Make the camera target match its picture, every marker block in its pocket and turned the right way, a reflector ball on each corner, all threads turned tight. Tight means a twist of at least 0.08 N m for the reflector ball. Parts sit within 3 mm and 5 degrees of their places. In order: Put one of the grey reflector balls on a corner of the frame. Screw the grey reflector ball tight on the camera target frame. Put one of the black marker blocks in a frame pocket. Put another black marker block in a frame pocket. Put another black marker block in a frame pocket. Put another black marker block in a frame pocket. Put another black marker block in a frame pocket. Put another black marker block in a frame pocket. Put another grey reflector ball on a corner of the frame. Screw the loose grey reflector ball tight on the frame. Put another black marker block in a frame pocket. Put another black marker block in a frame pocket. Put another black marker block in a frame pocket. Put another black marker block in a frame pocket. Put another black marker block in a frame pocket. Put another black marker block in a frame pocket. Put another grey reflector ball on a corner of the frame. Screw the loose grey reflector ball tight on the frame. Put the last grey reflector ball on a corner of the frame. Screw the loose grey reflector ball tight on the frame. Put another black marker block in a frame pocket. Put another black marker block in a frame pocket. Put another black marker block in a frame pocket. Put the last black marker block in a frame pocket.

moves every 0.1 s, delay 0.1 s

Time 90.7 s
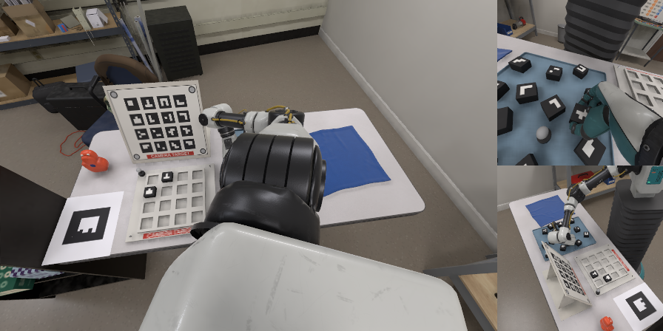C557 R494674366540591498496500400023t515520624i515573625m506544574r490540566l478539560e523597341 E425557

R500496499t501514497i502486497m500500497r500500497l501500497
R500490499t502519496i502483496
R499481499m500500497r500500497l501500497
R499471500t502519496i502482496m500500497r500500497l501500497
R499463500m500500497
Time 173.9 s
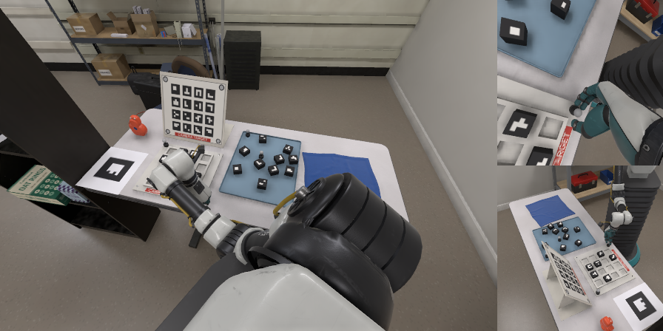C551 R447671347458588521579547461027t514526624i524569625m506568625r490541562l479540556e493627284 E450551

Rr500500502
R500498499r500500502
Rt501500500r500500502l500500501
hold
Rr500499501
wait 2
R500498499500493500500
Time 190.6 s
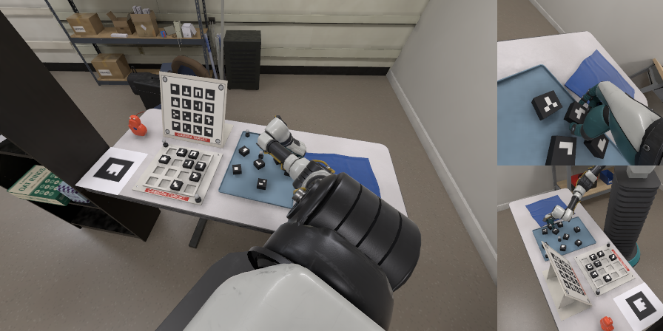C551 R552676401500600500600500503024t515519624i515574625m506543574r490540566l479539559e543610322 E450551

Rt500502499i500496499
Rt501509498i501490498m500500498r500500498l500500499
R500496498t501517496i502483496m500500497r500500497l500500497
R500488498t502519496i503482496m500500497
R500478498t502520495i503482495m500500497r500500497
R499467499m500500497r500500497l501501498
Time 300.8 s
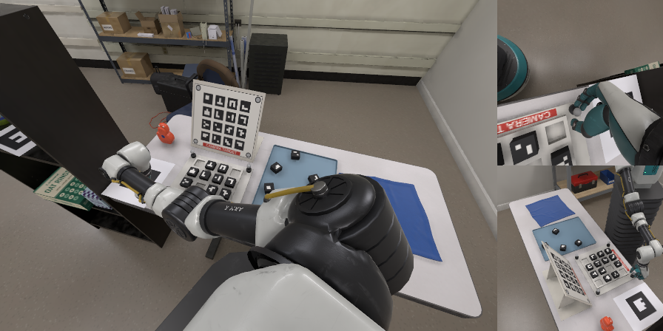C551 R411670347538588528429547447025t515527624i524567625m506567625r490540566l479539560e465603297 E450551

R504499496500442500500
R504498497500442500500
R505498497500442500500
R505498499500443500500
R505499500500444500500
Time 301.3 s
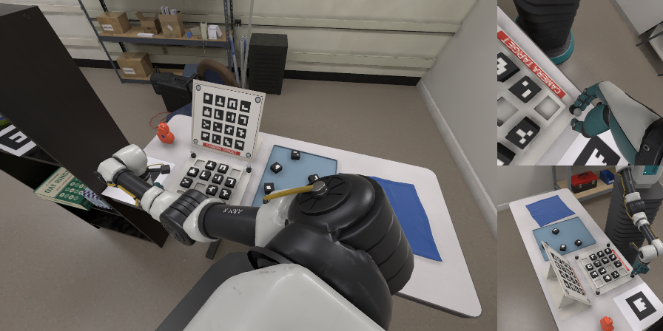C551 R412669347502588547497547412025t515527624i524567625m506567625r490540566l479539560e465604295 E450551

R503498501500449500500
R503499500500460500500
R501498499500474500500
R500498499500487500500
R500498499
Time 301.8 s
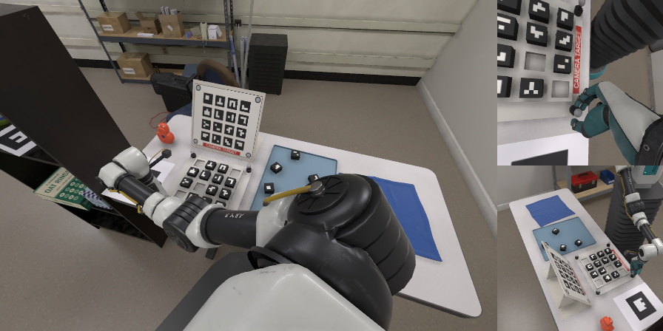C551 R412669347468588534559547434025t515527624i524567625m506567625r490540566l479539560e466606292 E450551

hold
hold
hold
R500499499t500504500i500495500m500495500
hold
R500499499i500495500m500495500
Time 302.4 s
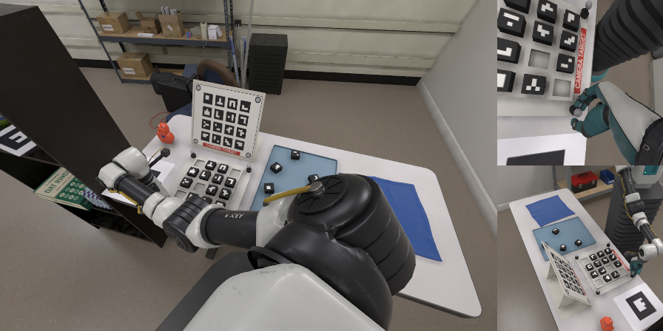C551 R412670347467588533561547436019t515530624i524563625m506563625r490540566l479539560e466606292 E450551

Rt500503500i500495500m500495500
Rt500503500i500495500m500499500
R500498498501501500500t500503500i500494500
R499498499501507500500t500503501i500499500m500501500
R499498498500516500500t500499500i499498499m500499499
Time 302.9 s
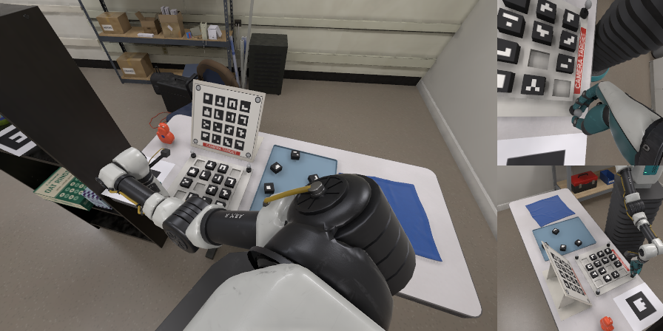C551 R412670347468588534560547436013t515533624i524559626m506562626r490540566l479539560e466606292 E450551

R498498498500530500500t501509497i498494497m500494497r500501499l500500499
R497499498500543500500t502518493i498488496m499489496r500500497l501500497
R495498498500552500500t503524490i498486495m499487495
R495498498500556500500t502519493i498488496m499489496r500500497
R495498499501557500500t502521492m500489495r500500497l501500497
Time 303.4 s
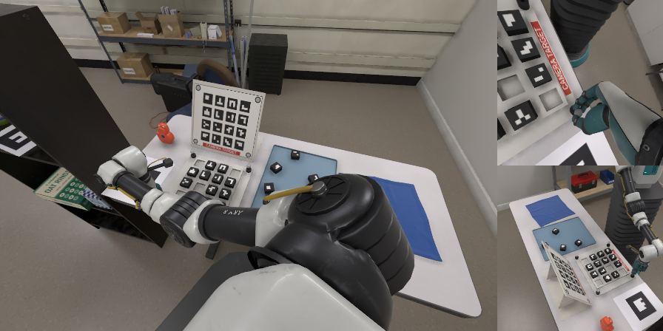C551 R412670347496588546509547412008t516535624i525557625m506560625r490540563l479539557e465604294 E450551

R496498500501558500500t501514495i497491497m500492497r500500497
R496498501500559501500t501517494i497490496m500491496r500500497
R497497502500558501500t501514495i497491497m499492497r500500497l500500498
R497498503501558500500t501516494i497490496l500500498
R498498504501558500500t501518493i497489496m499491496r500501498
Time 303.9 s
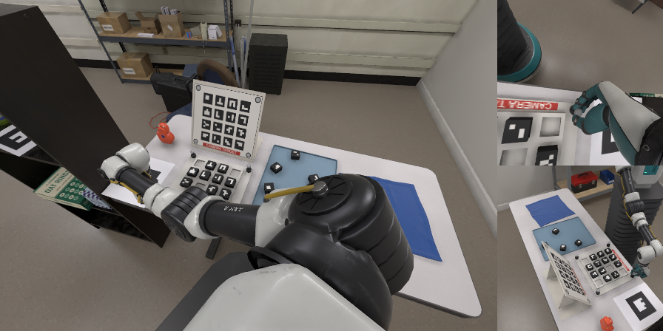C551 R411670347539588525426547451009t516535624i524558626m506560625r491540559l479539553e465603297 E450551

R498498505501558500500t502521492i497487495m500490495l500501498
R499498505501558500500t502522491m500489495r499501498
R501497505501558500500r499501499
R502497505501558500500l500501499
R503498505501558499500r500502499
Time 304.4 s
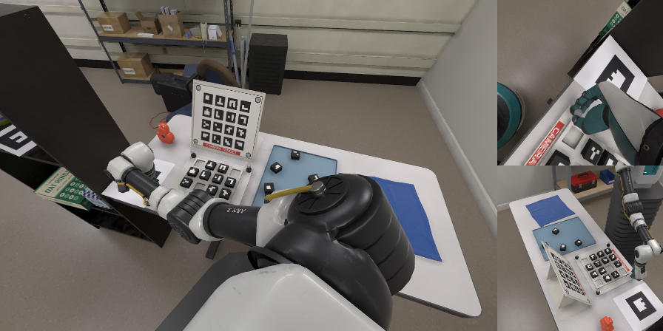C551 R411670347544588484416547528008t515535624i524557626m506559625r490541557l479540552e468605297 E450551

R504498504501558499500
R505497503501557499500
R505497502501557499500
R506498502500558499500
R506498500500558499500
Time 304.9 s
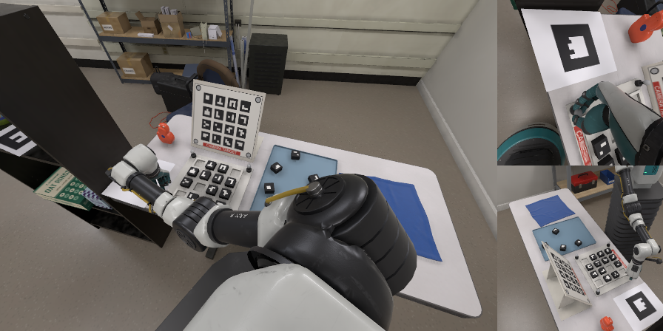C551 R411670347506588453486547587008t515535624i524557625m506559625r490543556l478541551e471610293 E450551

R506497499500558499500
R506497498500558499500
R506498497500558499500t501519492i498488495m500491495l500501500
R505497496500558499500t501522491i498487494m500490495
R504497495500559499500
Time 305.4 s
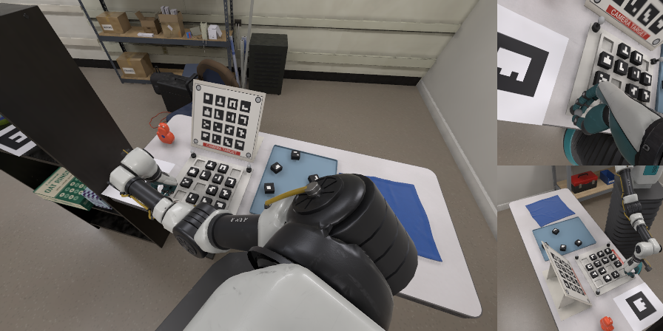C551 R412670347464588469566547559008t515535624i524556625m506559625r490543556l478541551e471611290 E450551

R503497495499558499500i497488495
R502497495499555500500t501519493i497490496m500491496
R501497495500551500500t501516495i497492497m500492497r500501499
R501497495500539500500t501514495m500493497
R501497496500526500500
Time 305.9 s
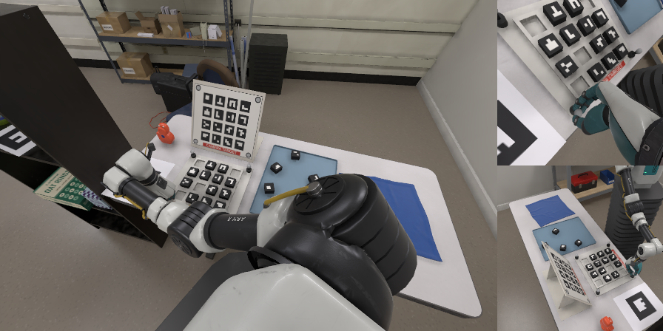C551 R412670347454588508587547486009t515535624i524557625m506560625r490543556l478542551e468608291 E450551

R500497497500513500500
Rt501517494i498490496m500491496
Rt501515495i498491497m500492497
Rt501516494i498490496
Rt501518493i497489496m500491496
R501498498500501500500t501509497i498494498m500495498
Rt500499500i499500500m500499500
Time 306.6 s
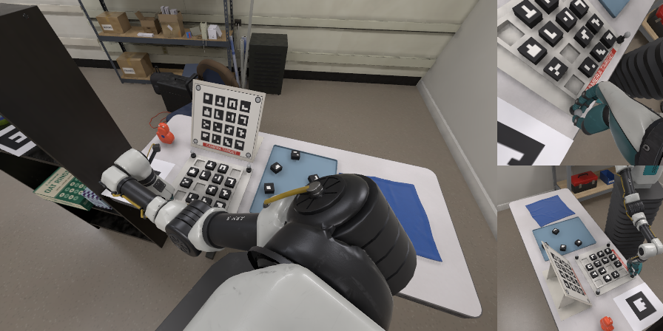C551 R412670347455588513585547476009t515535624i524557625m506560625r490543556l478542551e468608291 E450551

R501497498500502500500t500498500i500502500m500502500
R500497498t500496500i500504500m500504500
R500498499501496500500t500494500i500509500m500507500r500499502l500499501
R500498500501488500500t500494500i500509499m500506500r500496504l501497503
R501498501500476500500t500497500m500503500r500499505l501498505
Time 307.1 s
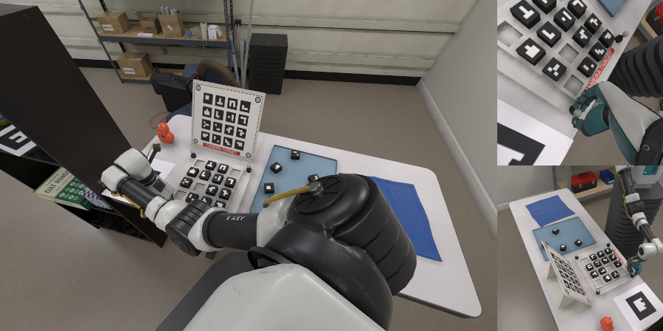C551 R412670347455588513585547475018t515530624i524562626m506564625r490543556l478542551e468608291 E450551

R501498502500462500500i500502500r500499503
R501498503500451500500r500500506l500500502
R499498503500445500500l500500502
R498498503500444500500i500499500r500499505
R498498502500443500500l500500502
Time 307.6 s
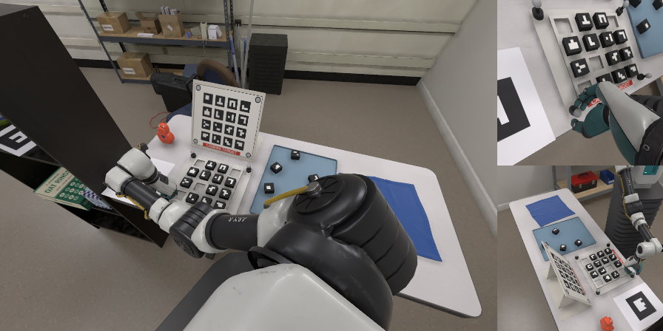C551 R412670347457588482582547533025t515527624i524568625m506567625r490540564l478539556e469610291 E450551

R498498502500442500500l500500502
R497498501501441501500
R496498500501441501500l501500502
R496499499500442500500
R496498498500442500500
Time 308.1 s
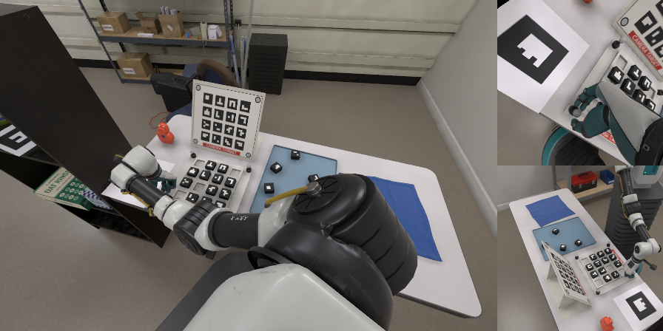C551 R412669348496588453508547588025t515527624i524567625m506567625r490540566l479539559e470610293 E450551

R496498498500443500500
R496498497501442501500
R497498496500442501500
R498498495500442500500
R498498495500443500500
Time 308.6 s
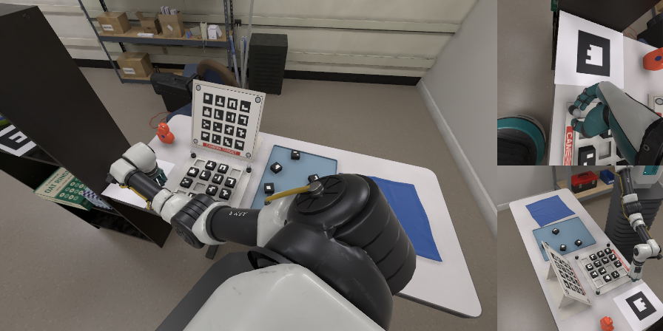C551 R411669347537588471430547554025t515527624i524567625m506567625r490540566l479539560e469607296 E450551

R498499495500442501500
R499498495500442501500
R501498494500442500500
R502497494500442500500
R503498495500443500500
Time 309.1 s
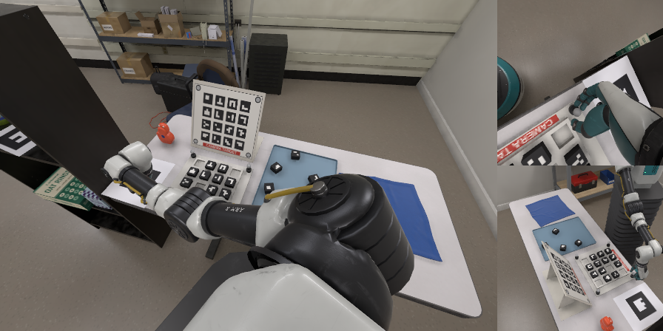C551 R411670347546588511414547479025t515527624i524567625m506567625r490540566l479539560e466604297 E450551

R503499496500442500500
R503498496500442500500
R504498497500442500500
R504498497500442500500
R505499498500442500500
